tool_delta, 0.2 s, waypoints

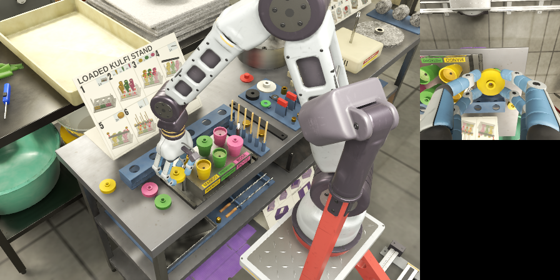R -89 823 710, -1 100 -1, -71 -1 -70, 32, tips 19 -22 146, 18 26 146, -18 25 146, -18 -23 146. Camera 992, 0 70 71, 100 0 0

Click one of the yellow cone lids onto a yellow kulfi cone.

R443416489500501500486t500512496i500480494m500481494r500519493
